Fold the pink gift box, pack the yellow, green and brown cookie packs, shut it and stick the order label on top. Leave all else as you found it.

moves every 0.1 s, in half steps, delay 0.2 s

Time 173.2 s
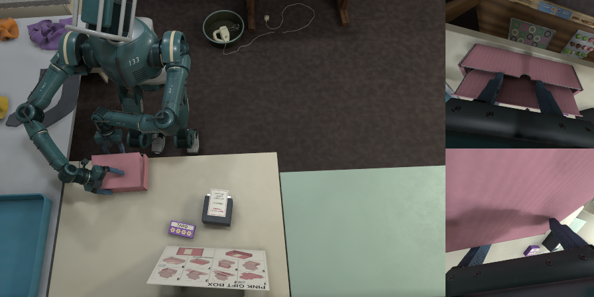C568 R364859356565576503557448563104e284803414 L358856388502589455600500505060e429795397

R499512503 L500496512
R499518503 L498490526
R499522503 L495476546e485484501
R499526503 L495464557e479478503
R499526503 L498474538
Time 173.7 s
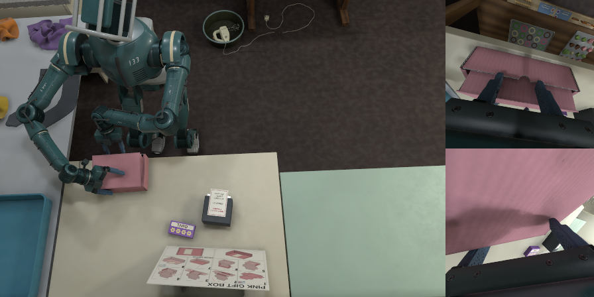C568 R364860356565576503557448564105e284803414 L358855391502589455600500506060e429795397

R499524503 L500494512
R498522501 L500500500
R498518501
R498514501
hold
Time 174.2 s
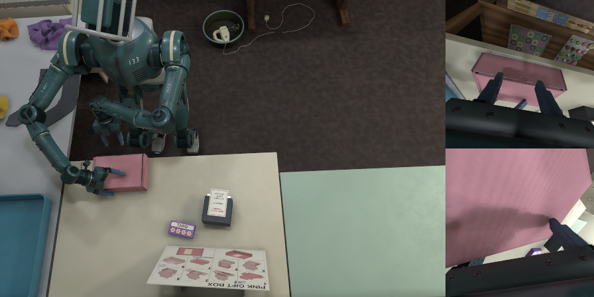C568 R365864356565576504557448564105e285805414 L357850399502589455600500506060e426792397

hold
R499488498 L542498484501496511471
R499464494 L584494470503494521500
R496440493 L602492465500494525500
R486430499499502503500 L598494467500494525500e648504522
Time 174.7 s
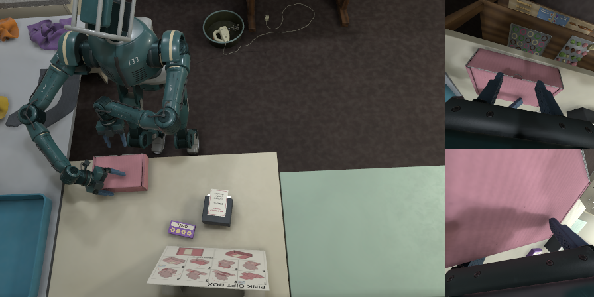C568 R364863356565576504557448563104e285805414 L363850396498589455600505507060e431792397

R480424504500512509500e473442510 L597494465502494524500e649500540
R482420512500524516500 L599492464502494524500
R467430527500528521500 L599492464500494525500
R448452542501528522500 L598494467502494524500
R435474549500530521500 L597494465501494522500
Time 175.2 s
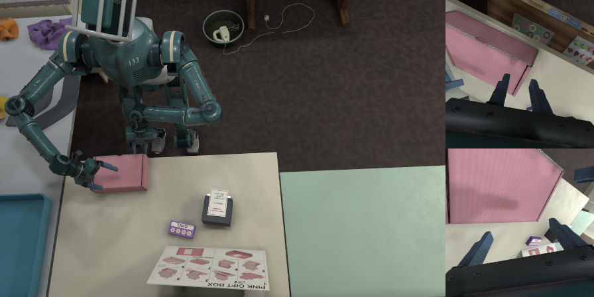C568 R360842357557582496569454556104e279792416 L391847386479587455595529513032e473793405

R430488552500530521500e451462552 L599494464502492524500
R428498553500528521500e456464553 L599494464500492525500
R428500553501528522500e459472554 L600494462500494525500
R428502553501530522500 L600492462500494525500
R428502553501530522500 L598492463502492524500
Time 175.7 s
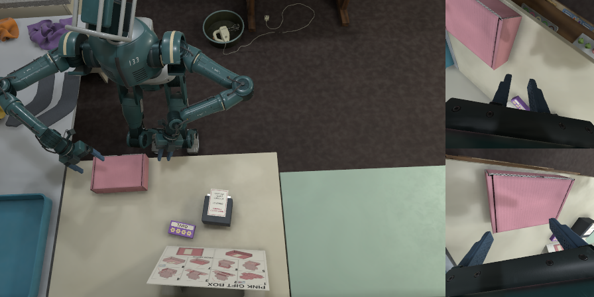C568 R341837371536592481590472533104e266779429 L418846376462580454585550518031e504795433

R428504553501528522500 L597494465502494524500
R430508552501528522500 L599494464499494523500
R436524546500530521500 L598492463499494523500
R446538539502528520500 L598492463500494525500
R469528522502516512500 L597494465502494524500
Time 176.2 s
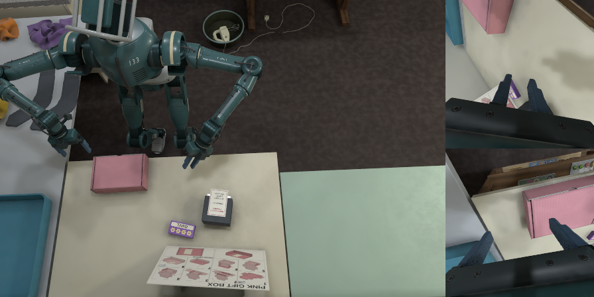C568 R321839385509596474599492506104e256777443 L445843366447570451569568523031e514794455

L597494465502494524500
L596492464500494525500
R500500500500500500500 L595492465499494523500
R500500500 L596492464499494523500e494506472
L589492467499494523500e490508457
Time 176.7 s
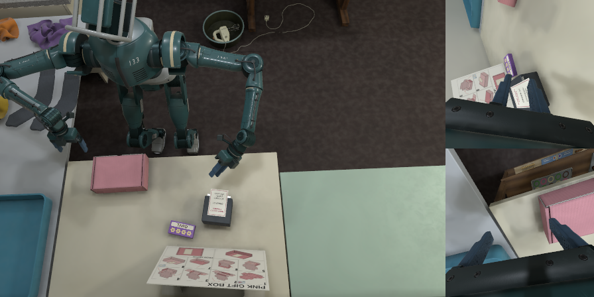C568 R315843389499597474600500496104e254779447 L473841356435556449549582528031e514794458

L557494478499496514500
hold
hold
hold
L497522495497500506500
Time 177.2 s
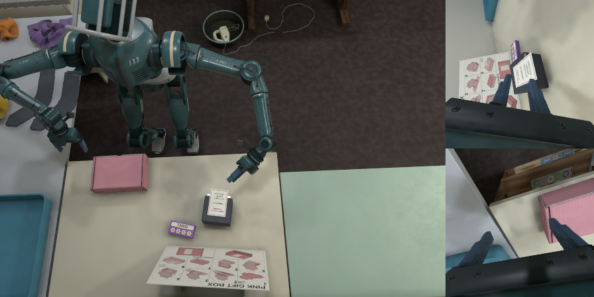C568 R315843389499597474600500496104e254779447 L488840350430547446537588528031e512796451

L492540489492500511500e492530489
L489546488489500513500e490548490
L490542490489500513500e487558489
L486540487489500513500e483560489
L479538482490498515500e479558486
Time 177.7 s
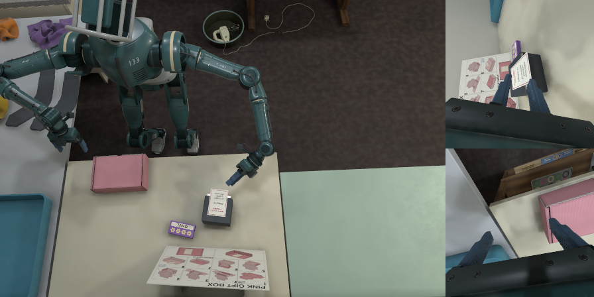C568 R315843389499597474600500496104e254779447 L486848348426537444530593523031e511802449

L471528477490498515500e477554483
L468518474489498513500e476546481
L476508481493500508500
L489502492497500504500
hold
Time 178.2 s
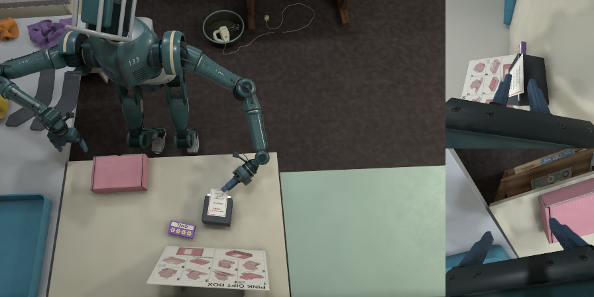C568 R315843389499597474600500496104e254779447 L480855343423523440518597514031e505817445

L500500500500500500469
hold
hold
hold
hold
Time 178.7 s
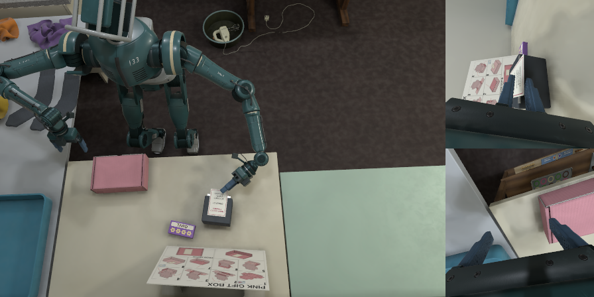C568 R315843389499597474600500496104e254779447 L479856342423521440516598513015e504819444

hold
hold
hold
R526502472505498502460 L500484500
R551504443510496501460e551474418 L499462503e511490517
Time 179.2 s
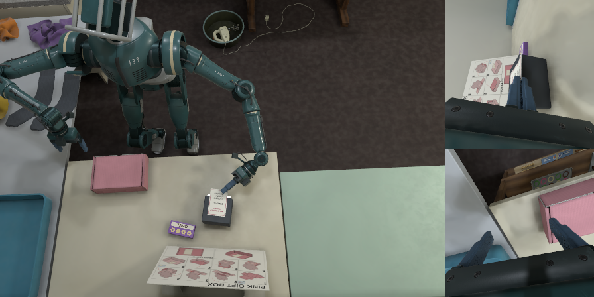C568 R315843389499597474600500496104e254779447 L479855342423520440516598513001e504819444

R562504430512496500460 L500438509e518486529
R561502433511496499460 L497424515e522482536
R560504435511496499460 L465430519500498500500e520486541
R559504434511496499463 L430448522e515494544
R559504434511496499500 L416458525500498500500e512496539
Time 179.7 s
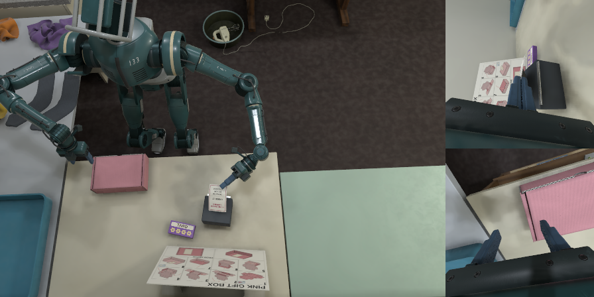C568 R329844374500599483600500499068e267775428 L478841344423521439516598513000e508816449

R559504434510496501500 L414460526500496500500e508498532
R559504432510496501500 L411462525498496501500e505500527
R559504432511496499500 L412466527498496501500e506490515
R559504432511496499500 L411474528
R554504436509496500500 L408480527500498500500
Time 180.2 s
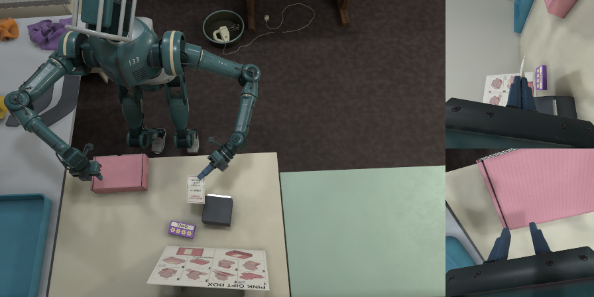C568 R346845355500600494600500503036e290776411 L455830351426521436516598514000e511814459

R532502462 L410490526500496500500
R508502486 L414496526500496500500
R496498497498500501500 L438496520
L466498512
L479502507501498502500
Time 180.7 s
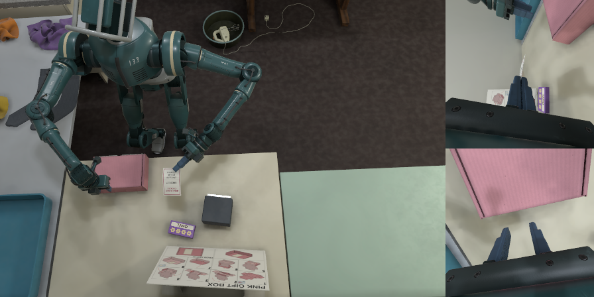C568 R356846345500600500600500505036e309782404 L430826359428521434516598514000e512809458

L479502507
L478500505
L480500504e500478484
L479500507
L478500510
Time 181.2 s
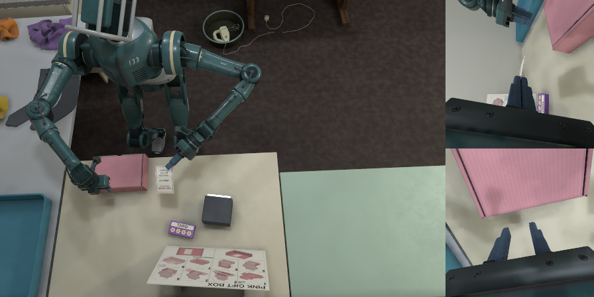C568 R356846345500600500600500506036e309781404 L424826361428521434515598515000e512805455

L464502513e491532491
L445502516499496498500e479566486
L430500518e471590484
L422498520500494500500
L415498523500494500500
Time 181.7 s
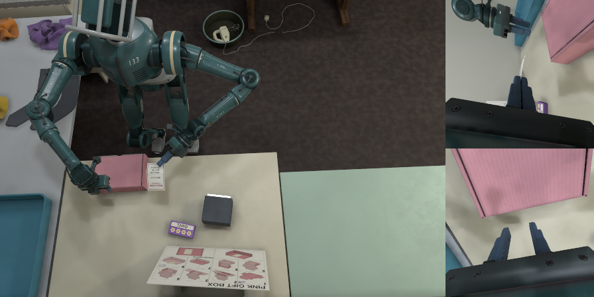C568 R356846345500600500600500506036e308781404 L414827364428521434516598515000e510809451

L410502526
L406508528498496501500
L409514529500496500500e411586475
L409520529500496500500e410574481
L409526529
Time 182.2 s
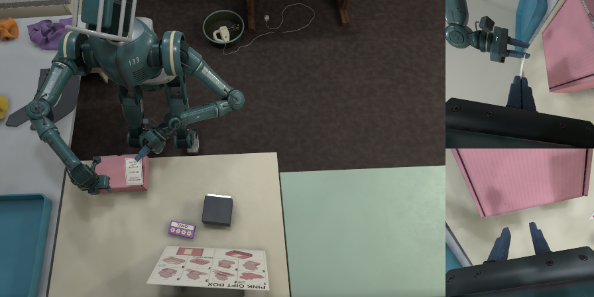C568 R356846345500600500600500506036e308781404 L390828371432521430514598515000e493837444

L411530528500496500500
L412532527
L412534527499496498500e410546515
L440524519
L477508508
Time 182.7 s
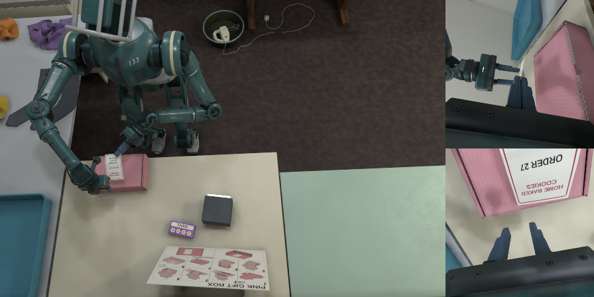C568 R356845345500600500600500506036e309781404 L365835379434521428514598516000e466856443

hold
hold
R504502516 L502518499
R508504532 L504536498
R508506539 L504544500
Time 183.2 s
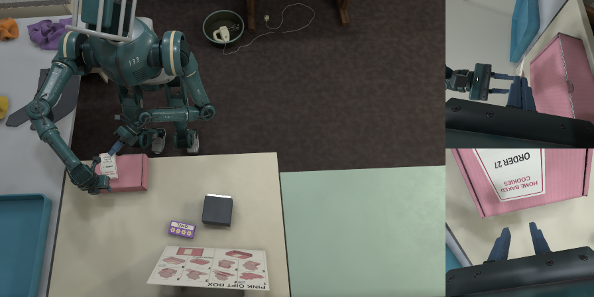C568 R356846345500600500600500506036e309781404 L360838380435521427514598516000e458860444

R508506539 L505544497
R506512536 L505542497
R506518531e483496507 L504540498
R503528526502500499500 L502524499
R502534520 L502508499
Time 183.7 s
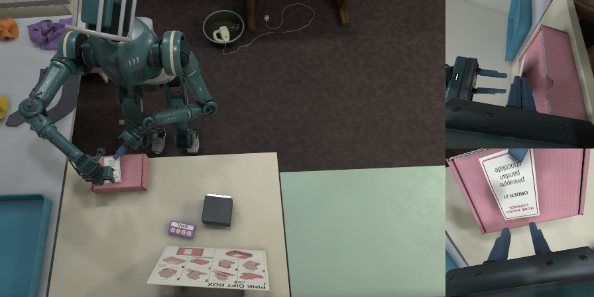C568 R358848355500600499600500506036e302780405 L361850380435521427514598516000e461861451

R501538511
R499538503 L499500498
R500532500
R500526500 L499500498
R499518498 L499500498
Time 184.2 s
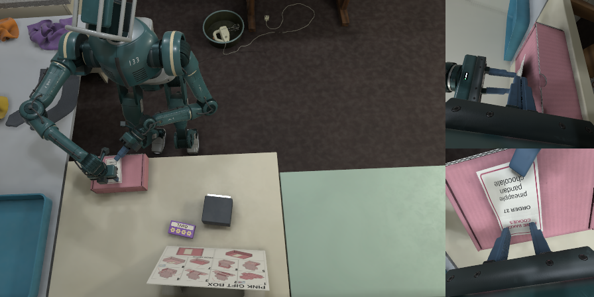C568 R358858359500600500600500505036e301784405 L361852379435521427514598516000e461862452

R499516498
hold
hold
L498500501500502500515
hold
hold
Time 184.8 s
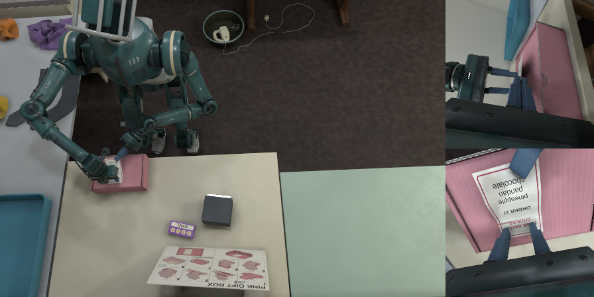C568 R358858359500600500600500506036e301785405 L361852379435521427514598516000e461862452

L499500498500500500500
hold
hold
hold
hold
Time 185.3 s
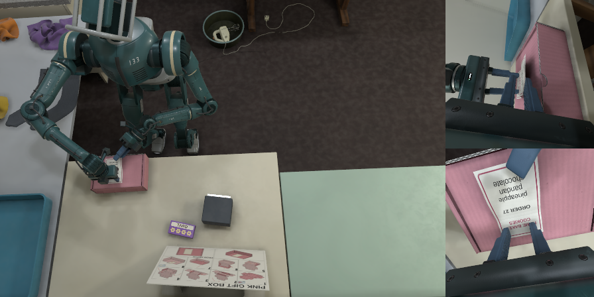C568 R358858359500600500600500505036e301785405 L361852379435521427514598516016e461862452

L509500509
L527496529e534494520
L519500547502500499484
L481510549504500498500
L458524541504500495500
L464542526506500494500
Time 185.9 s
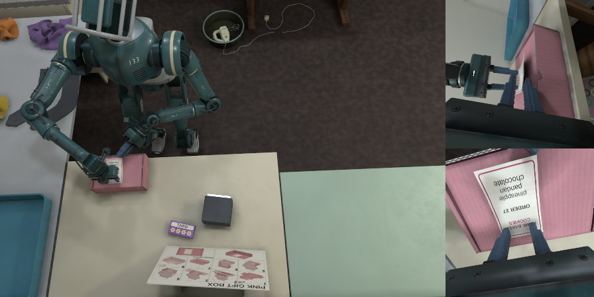C568 R358858359499600500600501505036e301785405 L364852385435521427514598516014e465862456

L480544509
L493530490e498500496
L499516485e504496486
L501506490502500499500e502498492
hold
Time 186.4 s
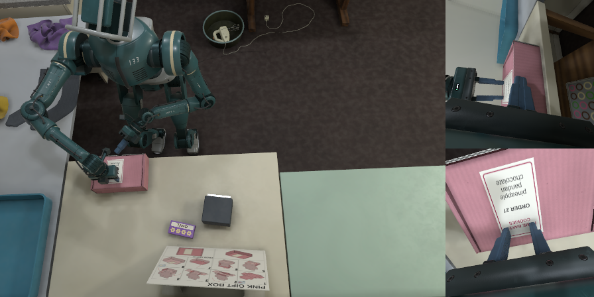C568 R358858359500600499600500505036e301785405 L357860391436526428517597519000e458865462

hold
hold
R497514506 L499502498
R496512522
R497510536
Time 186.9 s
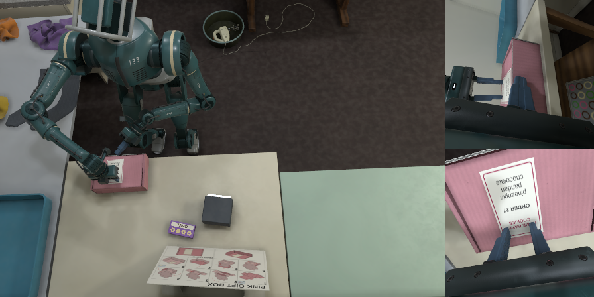C568 R358858359500600499600500505036e301785405 L357861390436526428517597520000e458865461

R497512545
R497510545
R497510545
R499510544
R499510544
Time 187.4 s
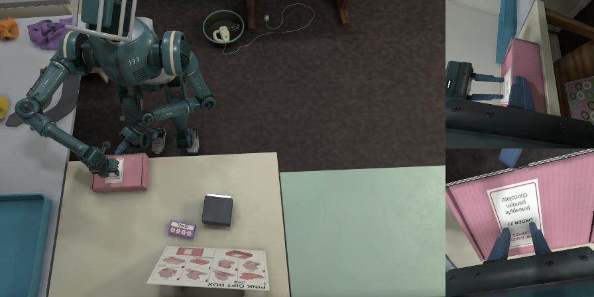C568 R357859367500600498600500506036e296783407 L357861390436526428517596520000e459865461

R499512544
R499510544
R498510547
R497510545
R497510536
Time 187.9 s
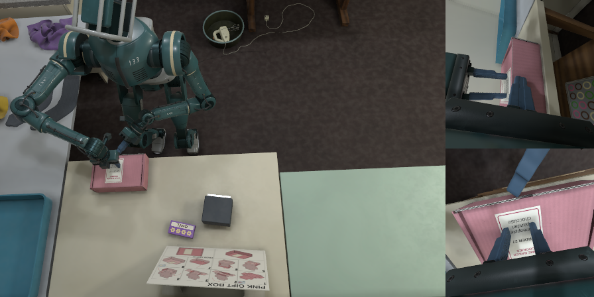C568 R357859376500600498600501506036e292783409 L357861390436527428517596520000e459865461

R499510523
hold
hold
hold
R500486504 L500496509
R496462500504502498524 L499492519
